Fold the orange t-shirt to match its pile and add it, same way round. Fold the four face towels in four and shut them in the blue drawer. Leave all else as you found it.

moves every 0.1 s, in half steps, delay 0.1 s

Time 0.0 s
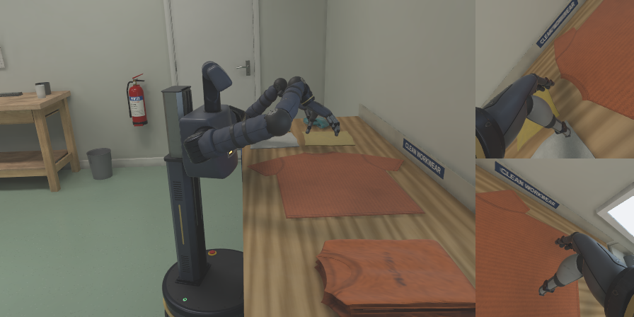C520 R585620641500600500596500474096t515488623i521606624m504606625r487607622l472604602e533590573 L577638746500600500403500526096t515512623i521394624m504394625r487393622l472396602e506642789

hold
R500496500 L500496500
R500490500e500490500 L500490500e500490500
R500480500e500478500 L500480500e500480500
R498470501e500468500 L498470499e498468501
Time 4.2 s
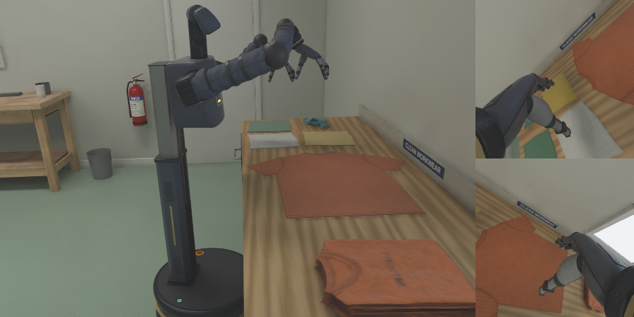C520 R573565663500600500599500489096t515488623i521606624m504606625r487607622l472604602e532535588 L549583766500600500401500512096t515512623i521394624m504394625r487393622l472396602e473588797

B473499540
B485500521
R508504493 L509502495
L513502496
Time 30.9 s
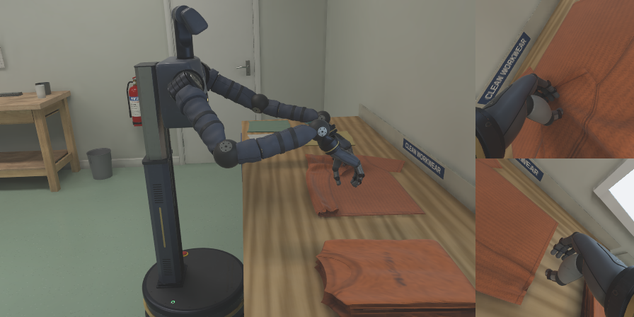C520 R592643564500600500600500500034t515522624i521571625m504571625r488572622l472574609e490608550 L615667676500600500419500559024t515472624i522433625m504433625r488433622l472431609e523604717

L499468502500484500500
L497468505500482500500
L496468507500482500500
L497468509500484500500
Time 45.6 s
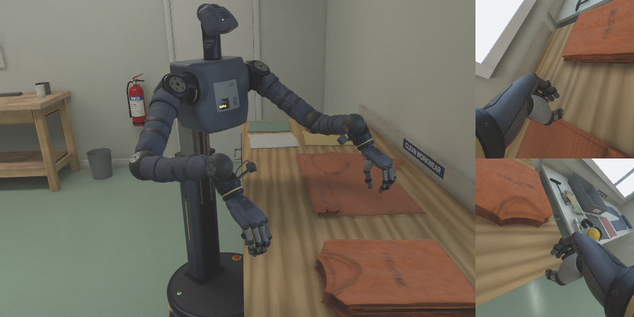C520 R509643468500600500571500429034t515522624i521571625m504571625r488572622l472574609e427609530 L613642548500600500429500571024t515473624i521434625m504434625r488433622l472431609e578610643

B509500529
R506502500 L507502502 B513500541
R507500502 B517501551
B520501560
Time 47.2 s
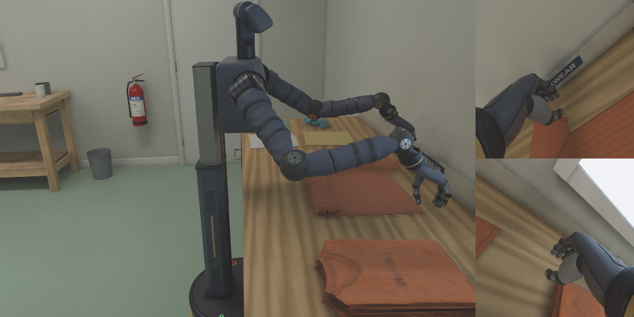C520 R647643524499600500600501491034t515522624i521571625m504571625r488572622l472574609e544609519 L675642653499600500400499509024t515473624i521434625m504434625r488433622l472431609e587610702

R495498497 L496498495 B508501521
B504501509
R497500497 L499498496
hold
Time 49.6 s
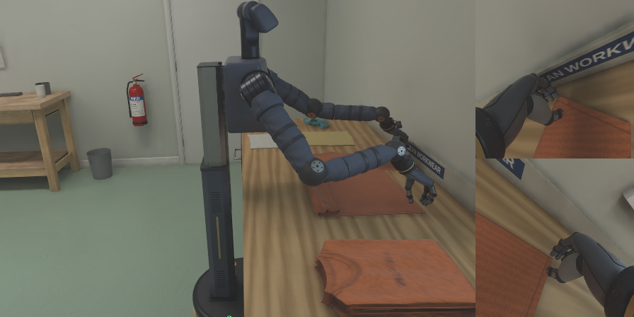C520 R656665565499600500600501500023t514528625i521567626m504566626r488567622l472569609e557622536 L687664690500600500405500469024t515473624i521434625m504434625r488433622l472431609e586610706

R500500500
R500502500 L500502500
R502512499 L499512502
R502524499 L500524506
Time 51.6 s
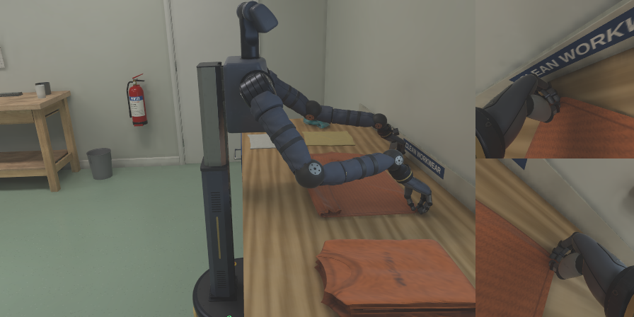C520 R655673565500600500600500500001t516543621i520558624m504560624r488557622l472560609e556624538 L685673692500600501405500469001t516458620i521443623m504440624r488441622l472440609e585612705

Lt500498500i500502500m500502500l500502500
Rr500499500 Lt500498500m500502500r500502500
Rm500499500 Lt500497500i500502500r500502500l501502500
Rt500505499l500499500 Li500503500m500502500l501502500
Lt500497499i500503499r500502500
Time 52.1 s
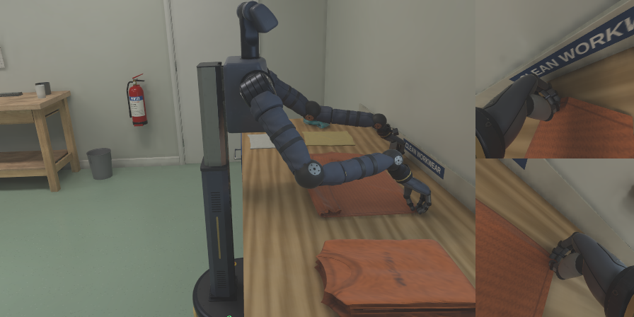C520 R655673565500600500600500500001t516543621i521558624m504559624r488556622l472559609e555624537 L685673692500600501405500469000t516456621i521445624m504443624r488445622l473442609e584613706

Ri500495499m500499500 Lt501496499i500504499m500502500r500502500l500502500
Rt500506498m500498500r500499500l501499500 Lm500502500r500502500l500502500
hold
Ri500494498m500497499l500499500 L499502498t501496499i499504499m500502500r500501500
R500502500t501507497r500499500l500499500 Li499505499r500501500l500501500
Lt501495499
Lr500502500l500502500
Lt501494498i500506498m500501500
Rt500507498
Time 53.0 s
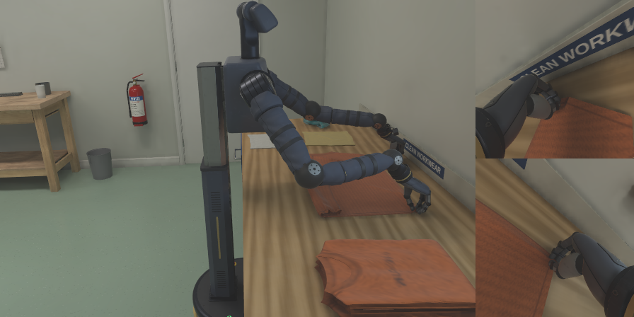C520 R655673565500600500600500500000t516543622i521558625m504557624r488554622l472556609e555624537 L685672691500600501405500469000t516455622i521445625m504446624r488448622l473446609e584613706

L500502500t500498499i500504499r500499500l500499500
L502502501t500506502i500498500m500496501r500494500l500494500
Rl500499500 L504502501t500511502i500495500m500493501r500492499l499491500
Ri499493498r500499500 L507502502t500510502i500494501r500492500
Rt500507497 L507500502t500511501i500489501m500492500r500492500l500493500
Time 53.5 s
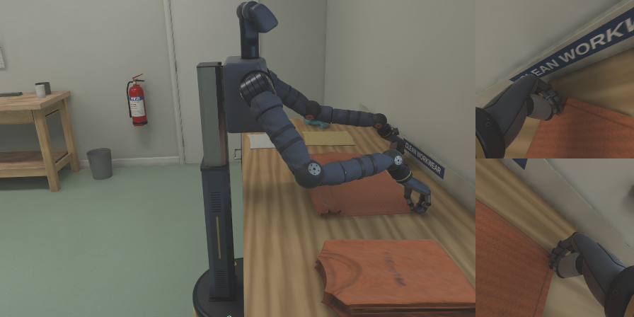C520 R655673565500600500600500500000t516544622i521558625m504557624r488554622l472556609e555624537 L685672692500600501405500469003t515461623i521444624m504443625r488443621l472440609e585612705

L507500502t500508501
R500502500 L507502502t500511501i500487501m500493501r500494500l501493500
L507502502t500509501i500489501m500496501
L504502501t500509500r500497500
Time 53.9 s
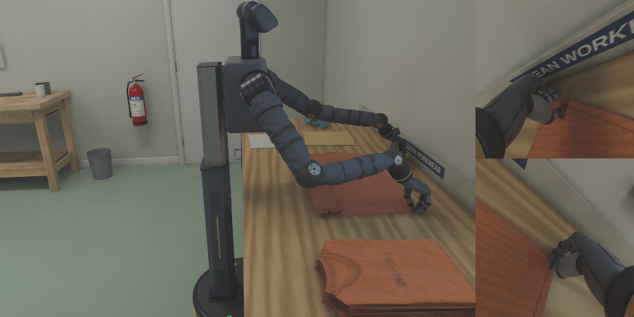C520 R655673565500600500600500500000t516543622i521558625m504557624r488553622l472555609e555624537 L687672692500600500405500469021t515471624i521435625m504435625r488435622l472433609e586611704

L502500501t500508500i500491500m500498500r500497500l500497500
L502496501
L501492502499500498500t500507500i500492500m500495500r500495500l500496500
L498490499502500491500t500501500m500496500
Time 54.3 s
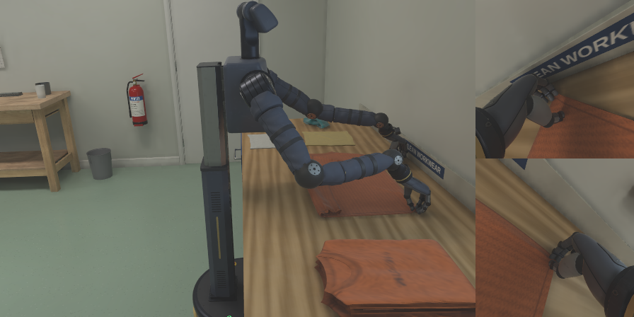C520 R655673565500600500600500500000t516543622i521558625m504557624r488553622l472555609e555624537 L687672692500600500405500469036t515480624i521425625m504432626r488432622l473429609e586610704

Rm500498500 L493492498504500486500t500498500i500502500
L493496496t500496500i500506500l500499500
L493498498
Rm500498499 L498500499
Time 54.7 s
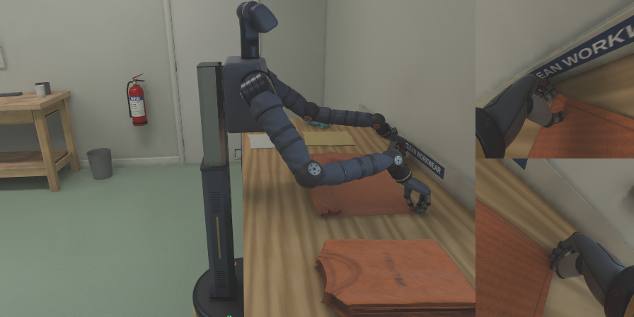C520 R655673565500600500600500500000t516543622i521558625m504556625r488553622l472555609e555624537 L686670692507600502405507469036t515479624i521427625m504429626r488428622l473427609e583614707

hold
Rt501508497
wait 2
L499506498
L498512499499500502500
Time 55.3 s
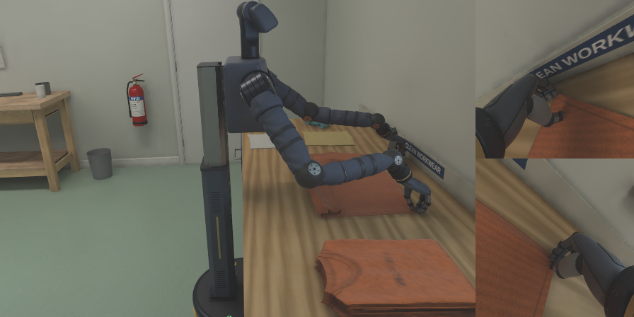C520 R655673565500600500600500500000t516543622i521558625m504556624r488553622l472555609e555624537 L686670692506600502405507469034t515478624i521429625m504428626r488428622l473427609e583615708

L498514501
L500510500t500498500i500502500m500502500r500502500l500502500
Lt500495499m500502499r500506500l500505500
L496506501t501489498i500504499m500503499
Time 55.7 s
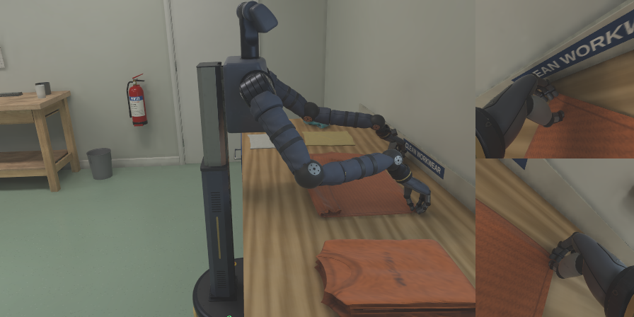C520 R655673565500600500600500500000t516543622i521558625m504556624r488553622l472555609e555624537 L685672691505600501405505469033t515477624i521429625m504429626r488429622l472427609e583614707

L496506501t502485497i500506499m500504499l500504500
L496506501i500506499r500502500
L496504499t501492498i500505499m500504499r500502500l500503500
L496502499t500495499i500504500m500504500r500503500l500503500
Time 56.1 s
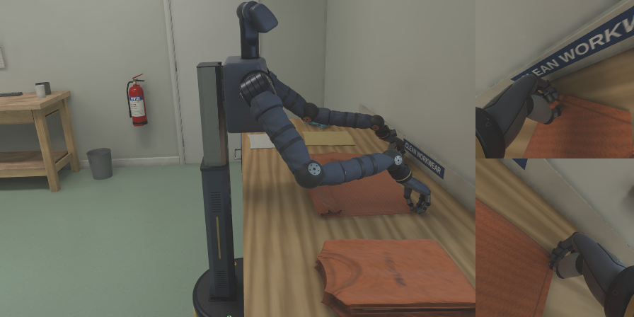C520 R655673565500600500600500500000t516543622i520558625m504556624r488553622l472555609e555624537 L685673691505600501405505469015t516464622i521435624m504433624r488434622l472432609e582615707

L496502499i500503500r500503500l500503500
L496502499t500497500i500503500m500503500r500503500l500503500
L495502497t500496499i500503499m500503499r500503500l500503500
Li500503499r500503500l500503500e500498506
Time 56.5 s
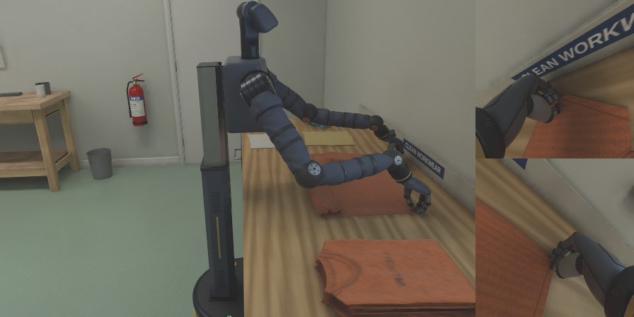C520 R655673565500600500600500500000t516543622i520558625m504556624r488553622l472555609e555624537 L684673691505600502405506469007t516460621i521439624m504437624r488438622l472436609e581616708

L498502499i500503500m500502500r500503500
L496500499t500498500
L496500499m500502500l500501500
L496502499t500498500i500502500m500502500r500502500l500502500
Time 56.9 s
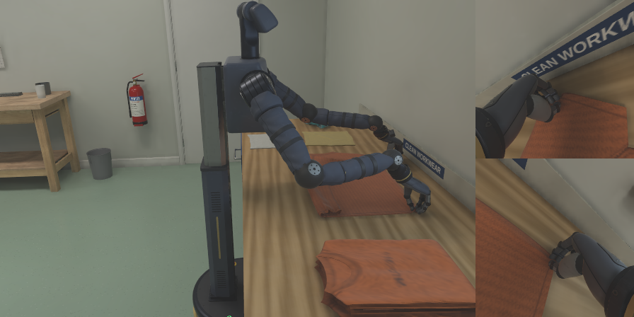C520 R655673565500600500600500500000t516543622i520558625m504556624r488553622l472555609e555624537 L683673691505600502405506469002t516458621i521442624m504440624r488441622l472439609e581616709

Lt500497500m500503500l500503500
L498502499i500503499r500502500
Lt500497499i500504499m500502500r500502500l500502500
Lt500496499m500502500r500502500l500502500
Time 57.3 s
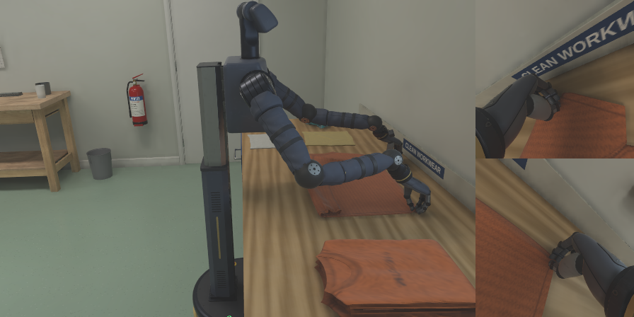C520 R655673565500600500600500500000t516543622i520558625m504556624r488553622l472555609e555624537 L682673691505600502405506469000t516457621i521442624m504442624r488443622l472441609e580617710

Li500505499r500502500
Lm500502500
Lt500495499i500506499r500502500l500501500
Lt500495498m500502499l500502500
Lt500494498r500502500
Li499507498m500502500
hold
Lr500501500l501501500
Lt501493498m500502500
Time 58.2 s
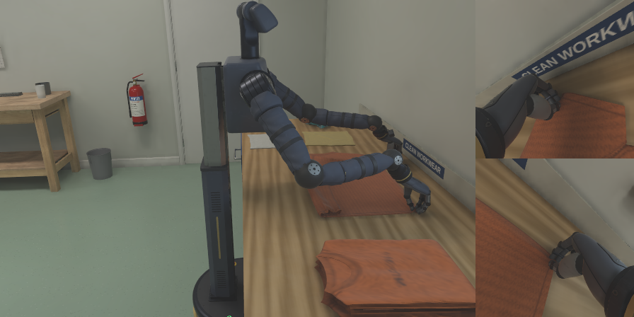C520 R655673565500600500600500500000t516543622i520558625m504556624r488553622l472555609e555624537 L682672690506600502405506469000t516457622i521443625m504446624r488447622l472445609e580617710

Lr500501500
Ll500501500
Lt501492497i500508497r500501500l500501500
R500500500499500498500 L498500501m500502499r500501500
R498496501 L494492500500500500500l500501500
R496490499501500496500 L487476500501500496500
R493484498500500492500 L481460499500500492500
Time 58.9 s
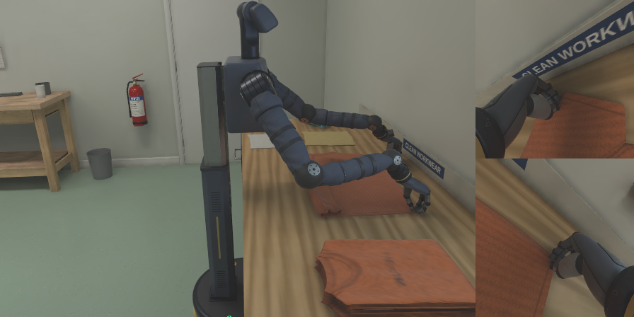C520 R655672565501600500600499500000t516543622i520558625m504556624r488553622l472555609e554624537 L681672691505600502405506469000t516456622i521442625m504447624r488449622l473447609e580617711

R489480499501500489500 L471450500499500490500
R485478500500500487500 L463448501501500489500
R483480499500500487500 L458448500501500489500
R481480499498500488500 L456448499498500488500
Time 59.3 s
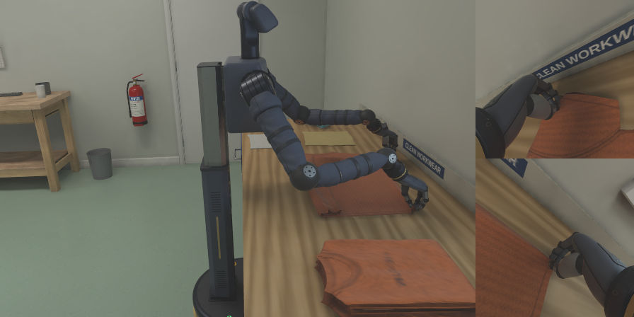C520 R653668565508600500600492500000t516543622i521558625m504556624r488553622l472555609e550625534 L676662691513599502406513469000t516456622i521443625m504447624r488449622l472447609e573621718

R482480501498500488500 L454450501498500488500
R480482502500500487500 L452452502500500487500e468506539
R479484500501500489500 L450454500501500489500
R477484499501500489500 L448454499501500489500
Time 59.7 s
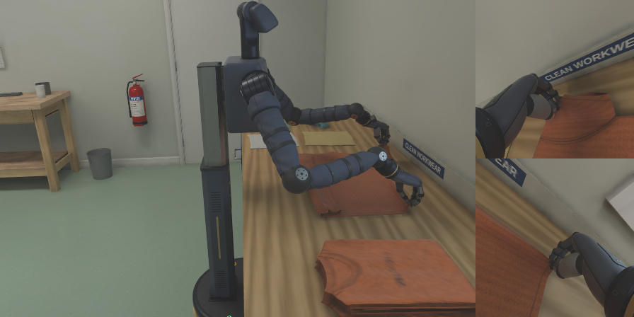C520 R649664565517598500598483500000t516543622i521558625m504556624r488553622l472555609e543625531 L666651690523597502407522469000t516456622i522443625m504447624r488449622l472447609e565624727

R475484499500500487500e468498483 L445456498499500490500
R473486502500500487500 L442458501498502488500
R473486502500500487500 L440460501500500487500
R471488502500500487500 L437462500501500489500
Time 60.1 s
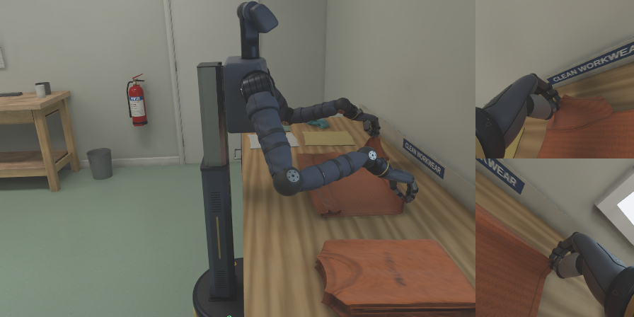C520 R644661565526596500596474500000t516543622i521558625m504556624r488553622l472555609e536625528 L654641690531595501410530470000t516456622i522443625m504447624r488449622l472447609e558625734

R471490500499500490500 L437466500499500490500
R473492500499500490500 L442472501499500490500e464498527
R477494501500500492500 L452478500500500492500
R484498501500500494500 L466486500501500496500
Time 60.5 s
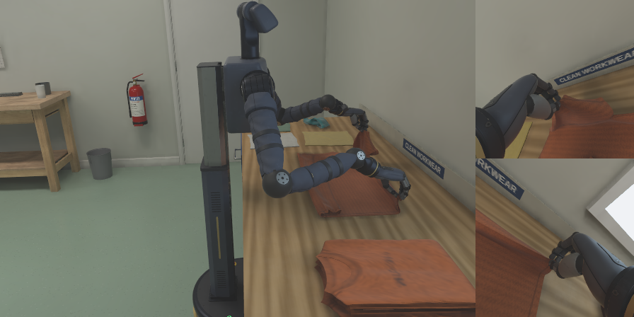C520 R638658565535594500594465500000t516543622i521558625m504556624r488553622l472555609e528626526 L641633690540592501413538469000t516456622i522443625m504447624r488449622l472447609e549626739

R492498500 L482494501501500498500
L494498500
hold
L500500500
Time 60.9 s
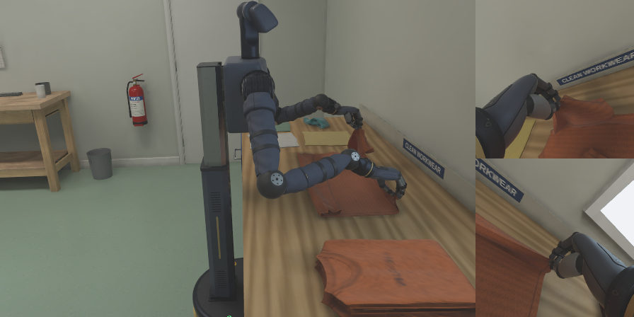C520 R636657565537593500593463500000t516543622i521558625m504556624r488553622l472555609e524626526 L636631690542591502414541470000t515456622i522443625m504447624r488449622l472447609e546626741

hold
hold
hold
hold
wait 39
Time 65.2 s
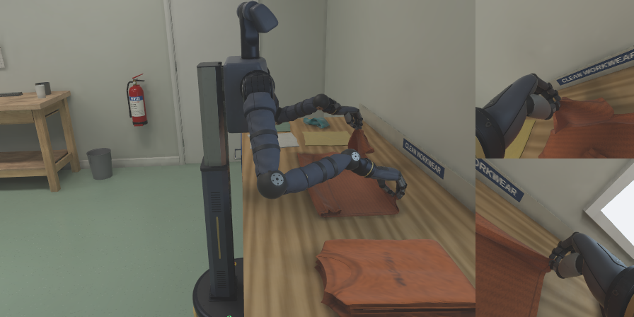C520 R636658565537593500593463500000t516543622i521558625m504556624r488553622l472555609e524626526 L636631690542591502414541470000t515456622i522443625m504448624r488449622l472447609e546626741

hold
hold
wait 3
R498502499499500498500 L492504500499500498500
R494502500499500496500 L481510499499500496500
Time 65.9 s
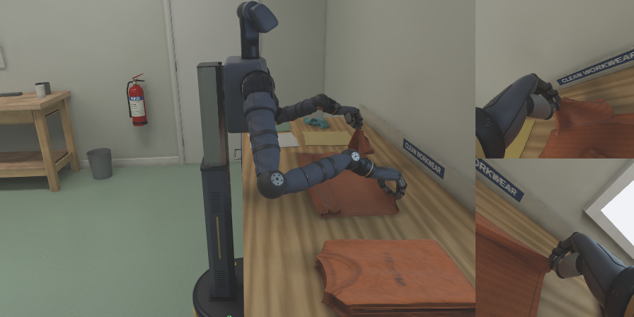C520 R636658565537593500593463500000t516543622i521558625m504556624r488553622l472555609e524626526 L636631690542591502414541470000t515456622i522443625m504448624r488449622l472447609e546626741

R490502501500500494500 L466518500500500494500
R485504500500500492500 L454524499499500490500
R484506501499500490500 L446530500500500487500
R484508501501500489500 L441536499500500487500e433500520
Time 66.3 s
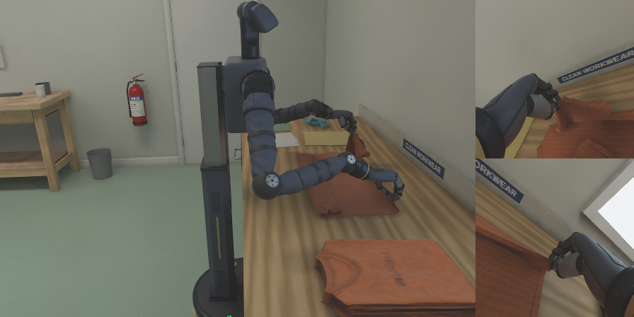C520 R634659565542591499591458500000t516544622i521558625m504556624r488553622l472555609e521628527 L628636690548588501416546469000t515456622i522443625m504448624r488449622l472447609e538627743

R484510501500500487500 L441540499500500485500e432498518
R483510499500500487500 L444540500500500485500e431498514
R482512501501500489500 L446542500498500488500e436496511
R481512499498500488500 L448544499500500492500
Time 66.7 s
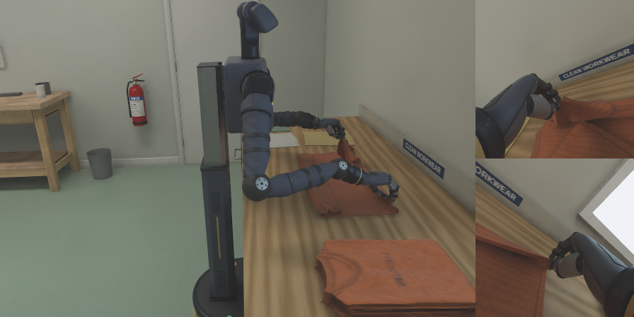C520 R630660565550587500587450500000t516544622i521558625m504556624r488553622l472555609e513630531 L616644690557582501422554470000t515456622i522443625m504448624r488449622l472447609e523627747

R482514501498500488500 L448548501500500494500
R482514501501500489500 L450550500500500494500
R481516499501502489500 L452550500500500492500
R481518499498500488500 L454550499500500494500
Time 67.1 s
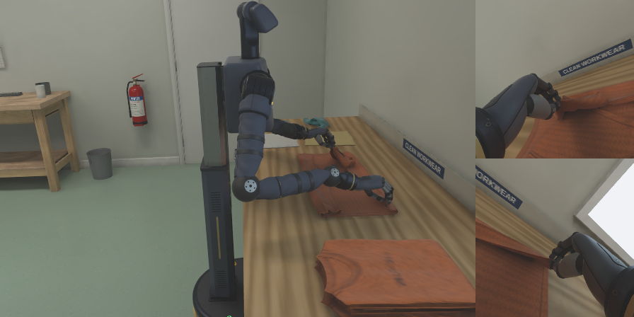C520 R626663566557582500582443500000t516544622i521558625m504556624r488553622l472555609e505633537 L605654690561579501425559470000t515456622i522443625m504448624r488449622l472447609e511626748

R483518499499500490500 L458548500500500494500e470496499
R485516498500500492500 L465544500500500494500e479496498
R488512502500500494500 L473534500
R492508500501500496500 L484520501499500498500
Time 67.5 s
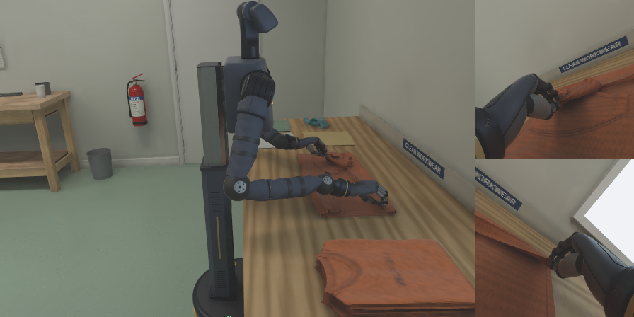C520 R623667565563578500578437500000t516544622i521558625m504556624r488553622l472555609e497637546 L596664690565576501428562470000t515456622i522443625m504448624r488449622l472447609e503625748

R496504499 L492510500
hold
hold
hold
hold
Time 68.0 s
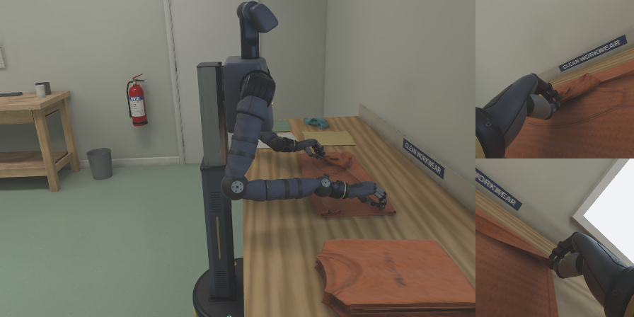C520 R622667565564577500577436500000t516544622i521558625m504556624r488553622l472555609e495637549 L595666690565576501428563470000t515456622i522443625m504448624r488449622l472447609e502625747

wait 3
L498500501
R498502501 L494502500
L487504500
R496504499 L483504499
R496504499 L485504500
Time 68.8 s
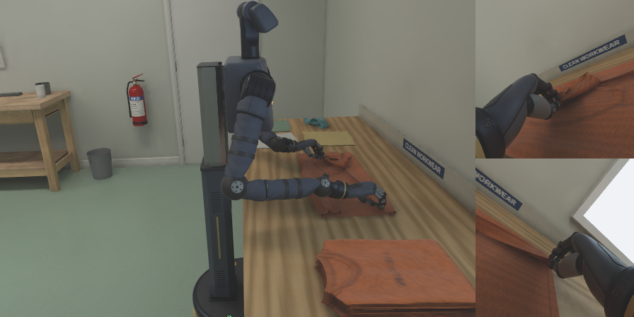C520 R622668566564577500577436500000t516544622i521558625m504556624r488553622l472555609e495637549 L593666690565576501428563470000t515456622i522443625m504448624r488449622l472447609e501625747

R496502501 L490502501
R498500501
hold
L500500500
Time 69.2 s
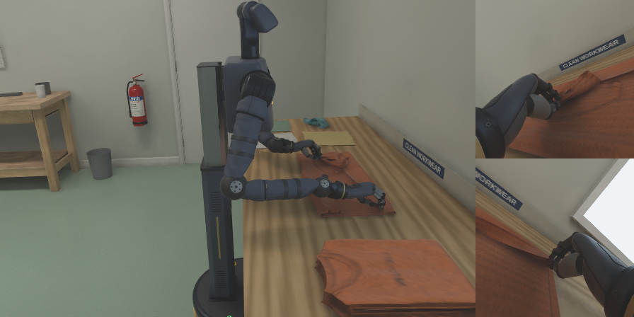C520 R621668566564577500577436500000t516544622i521558625m504556624r488553622l472555609e494637549 L591667690565576501428563470000t515456622i522443625m504448624r488449622l472447609e500624747

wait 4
R498500501 L498498501
R498498499t500502500i500496499m500501500r500502500l500502500 L496498501t501499500i499504499m500498501r500497500l500497500
R496496499t499494502i501500500m500503501r500506500l500506500 L496498501t500506502i499499500m500494501r500493500l500493500
Rt499488502i500503500m500505501r500508500l500507500 L496496499t500511502i500497500m500492501r500492500
R496498501t499486502i500506500m500506501r500509500l500507500 L496496499t500514502i500493500m500491501r500492500l500492500
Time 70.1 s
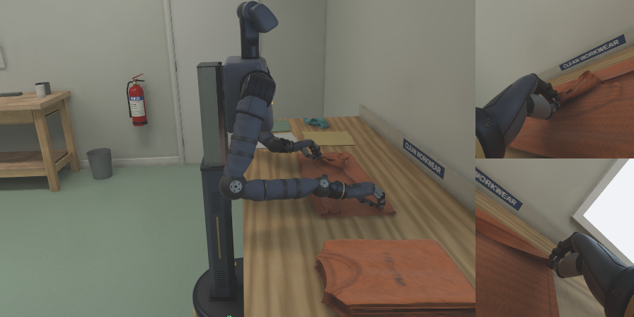C520 R621668565564577500577436500000t516543623i521558625m504557625r488555622l472557609e494637549 L591666690565576501428563470000t515457623i521443625m504446624r488446622l472445609e499624748

R496498499t500492501i500504500m500503500r500504500 L496498499t500508501i500496500m500496500
R496498499t500493500i500506500m500505500r500506500l500507500 L496498501t500508500i500493500m500493500r500492500l500492500
R496496501t500497500i500503500m500503500r500503500l500504500 L496498501t500503500i500497500m500496500r500495500
R496496501t500494500i500506500m500507500r500506500l500507500 L498496501t500506500i500494500m500493500r500493500l500492500
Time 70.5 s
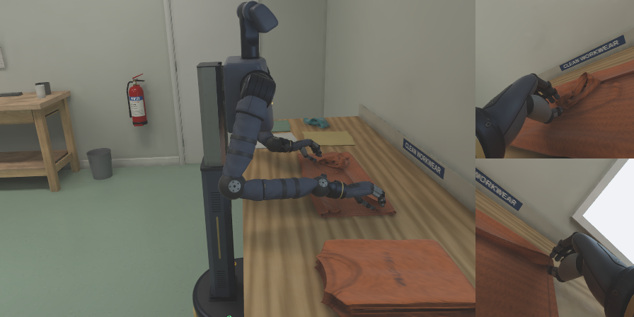C520 R620667565564577500577436500018t515530625i521563625m504563625r488563622l472565609e493637549 L590666690565576501428563470017t515469624i521437625m504438625r488438622l472436609e499623748

R496496499 L496496499
R496492499499500502500 L494492500501500504500m500497500
R494488500500500506500m500501500 L489484499500500508500
R489480499500500515500e511472438 L485472498500498515500
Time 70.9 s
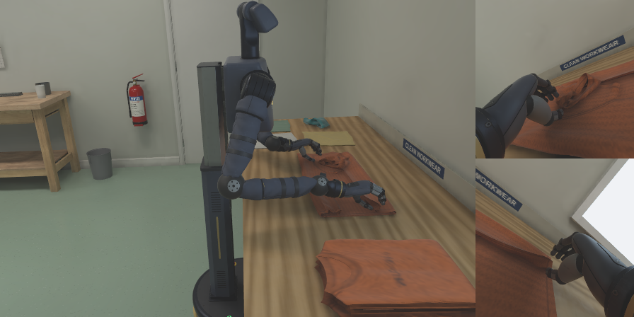C520 R619666565564577500577436500029t515525624i521569625m504569625r488569622l472572609e492636548 L589665690565576501427562470028t515475624i521432625m504431625r488431622l472429609e498623748

R485470500502500520500t500498500i500502500m500502500r500503500l500502500e521460418 L482462497500500521500t500503500i500497500m500498500r500497500l500498500
R490464501501500523500e537454414 L491458497503506522500
R498462501500500527500r500502500e551454420 L501458496505510524500r500498500
R504462499500500529500e562456429 L505460494505514524500
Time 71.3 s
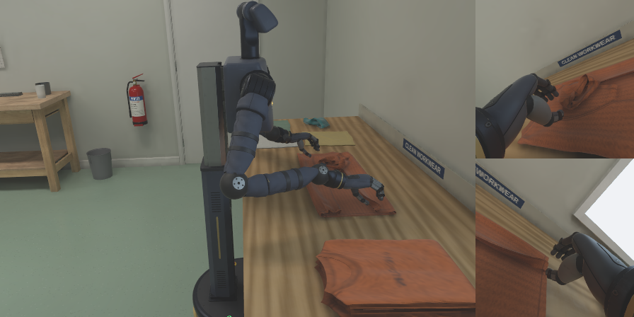C520 R616660565553585500585447500032t515523624i521570625m504571625r488571622l472573609e497628533 L585658689554584501419552471032t514477624i521429625m504430625r487429622l472427609e499620752

R506466500500500527500e560462442 L505472494503512518500
R502478499e538476468
R500490500499500504500e513490488 L499496498
Re503498497
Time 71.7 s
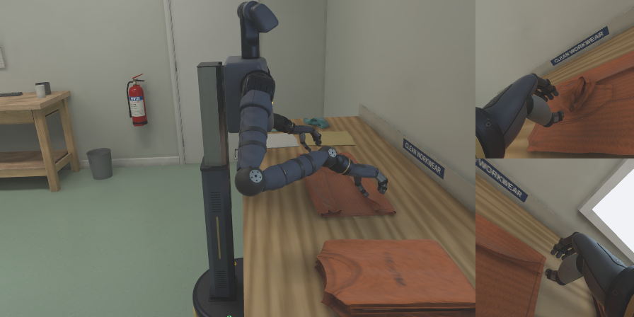C520 R616654565537593500593463499033t515523624i521571625m504572625r488572622l472574609e508621521 L586652688543590500412542479034t514478624i521428625m504429625r487428622l472427609e504618755

hold
L502502501t501495500i500503500m500504500r500505500l500504500
L511502503501498504500i500509500l500505500
L520500504500494506500t500495500i500506500m500505500r500505500
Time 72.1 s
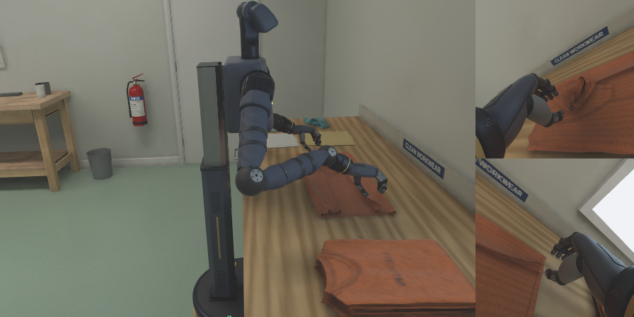C520 R616654565537593499593463499033t515523624i521571625m504572625r488572622l472574609e508621521 L586652688543590500412542479033t515477624i521429625m504430625r487429622l472427609e504618754

L536498508500490513500t500496500i500504500m500505500r500505500l500505500
L549498510499488519500t500496500i500503500m500505500r500504500l500504500e551534476
L560498511500484521500t500499500i500501500m500499500e565540468
L564500510501482523500t500495499i500503500m500501500e573542457
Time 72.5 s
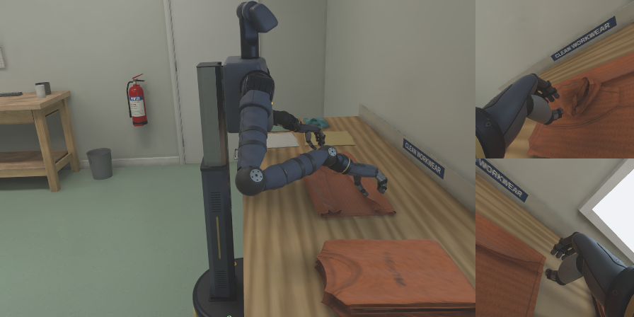C520 R616654565537593499593463499033t515523624i521571625m504572625r488572622l472574609e508621521 L592652690534594502410533472020t515471624i521436625m504436625r487436622l472434609e511623751

L562500506501482525500t500499500i500501500e577540450
L559502503499482525500t500494499i500503500m500503500r500502500l500502500e578534445
L558512499496482522500t500501500i500499500m501500500e569528446
L558524499493480519500t500496499i500503499m500501499r500502500e558522449
